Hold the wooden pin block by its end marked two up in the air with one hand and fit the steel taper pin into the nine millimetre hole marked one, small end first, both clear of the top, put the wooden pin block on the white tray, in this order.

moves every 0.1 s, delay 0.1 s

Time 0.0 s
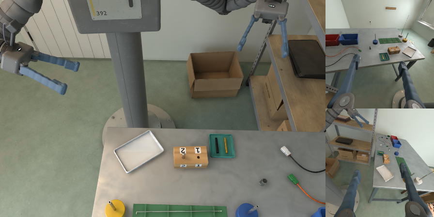C557 R437640368590542486503463407124e332668421 L581645397476545414405508531124e573673509

hold
R502501499 L498501498
R506504497501500501497 L496504494501500500493
R513509493502501503500 L491508485503500499500
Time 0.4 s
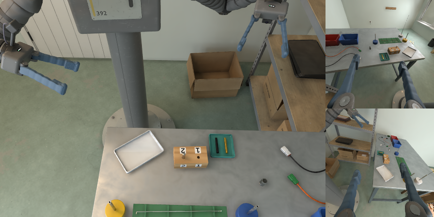C557 R437640368590542486503464407123e333668420 L581645397476545414405508531124e573673508

R521514488503501504497 L485513476505500499485
R529519484504501506500 L478518467506501499500
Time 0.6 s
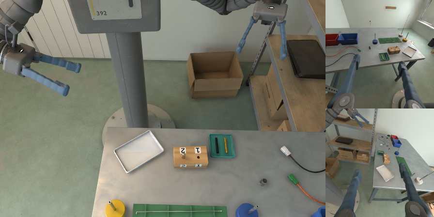C557 R438641367589543486503464407121e333668419 L580646395476546415405508531117e574673508

R536523481505501507497 L473522460507501499492
R540526479506502508500 L470525455508501498500
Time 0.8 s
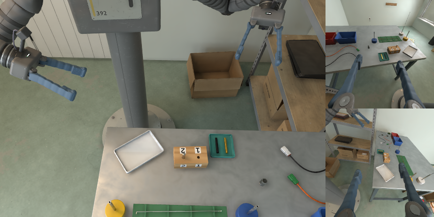C557 R443644365588546487503467406118e336667414 L576649390476550416405507531109e578671505

R543528477506503508496e535502462 L468526453508500498493
R544529477507503509500e539502462 L468526452509500498500
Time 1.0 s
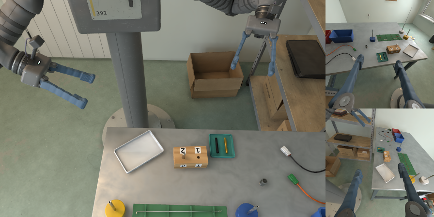C557 R452650360585551489504471404111e343667404 L570654380476555420406506533096e586668497

R544529477507502509497 L467526453509500498491
R544529476507502509500 L466525454509501498500
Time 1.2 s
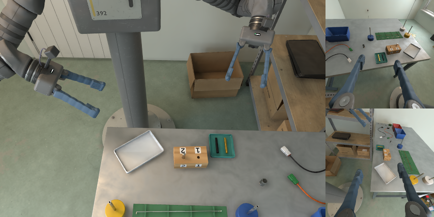C557 R459655356582556490504476403108e351667397 L564659372477559423406506533089e593663489

R544529476506502509497 L463525456509501499490
R540527479505503508500 L465521461508500499500e531464442
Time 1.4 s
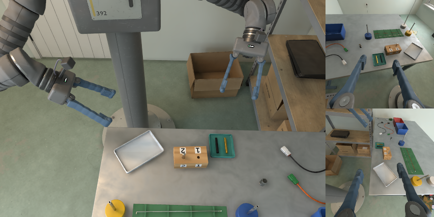C557 R465659352580560491505479402108e354667394 L559662366477563426406505534085e597661484

R533522483504502507500 L470517470507500499500e526460449
R527518486504502505500 L473513477506500499500e521457456
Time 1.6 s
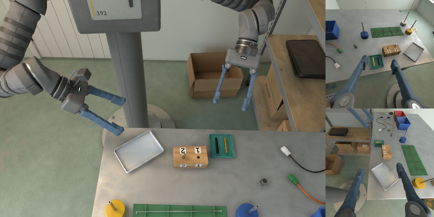C557 R472664348577564493505483402105e361666389 L553666358477567429406504534075e603654474

R524515487503502504496 L475512480505501499490e518453458
R522515488503502504500 L479511481505500499500e510469460
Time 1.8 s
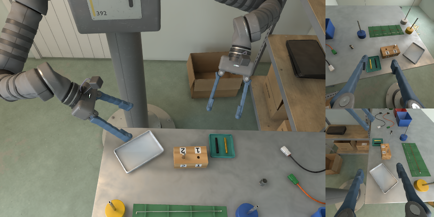C557 R477667346574567494505486401105e366665386 L548669354478570432406503534075e607646465

R521514489503501504500 L481510483504500499500
R520513490503501504500 L481509483504500500500
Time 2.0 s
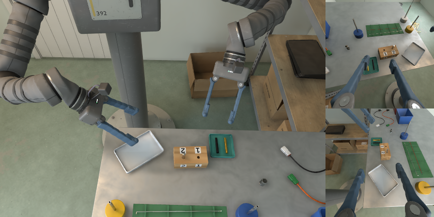C557 R481670343573569494504488401101e370665383 L544671351478572434406503535065e609639458

R519513489502501504500 L480509483504501500500
R521514488502502504497 L477510481505501499490
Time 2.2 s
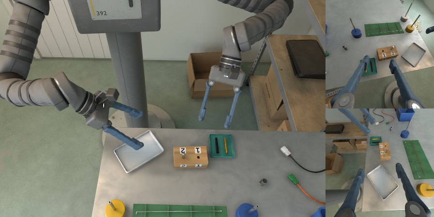C557 R485672342571570496504490401101e374664381 L541672348479574436406503534065e608642452

R528518485504502505500 L469514476507501499500
R534522482505502507500e542493487 L461517470509501498493
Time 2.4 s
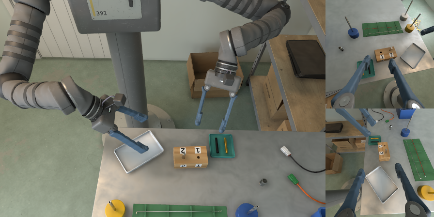C557 R488675340569572496503492400098e378663380 L537674345479576438406502535055e605647445

R535523481505502507500 L459517469509501498500
R531520484504501506497 L464514473508501498497
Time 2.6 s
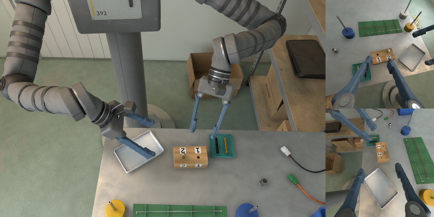C557 R496679335565576499503496400098e389661376 L529678339479580444407501536048e597654428

R522514488503501504500 L474510481
R515509492501501503500 L484507488503500499500e488500477
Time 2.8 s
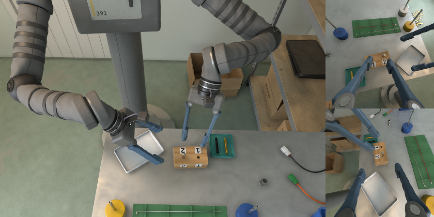C557 R500682333563577500502499400095e392660375 L524680335480582447407500536045e594655423

R507505496 L492504494
L497501498501500500500
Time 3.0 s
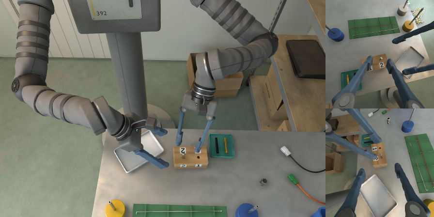C557 R503684332562579501502500400095e396659374 L520681333480584449407500536045e591656419

hold
R500500500 L500500500
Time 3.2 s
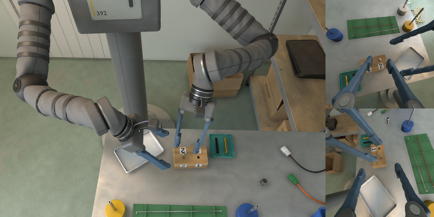C557 R504685331561579501501500400095e397659374 L520682332481584449407500536045e591655417

hold
hold
L499508498500500500491
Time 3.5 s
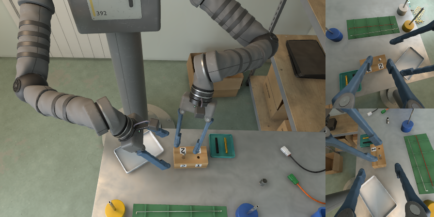C557 R504685331561579500501500400095e397659374 L520682332480584450407500536045e591655417

L497516495500500500484
L496523492
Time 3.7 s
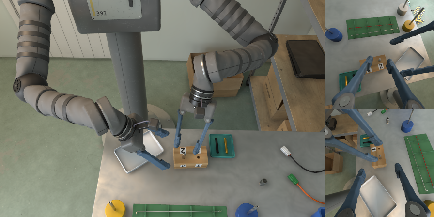C557 R504685331561579500501500400095e397659374 L519683332480584450407500536045e591655417

L496523491500500500481e495508500
L497520491e496506499
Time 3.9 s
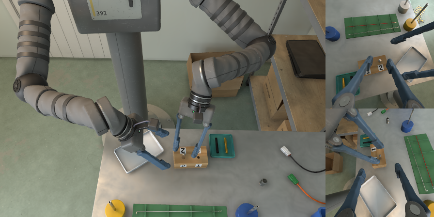C557 R504685331561579500501500400095e397659374 L518688330480584450407500537027e589658417

L498516493e497504499
L498510495
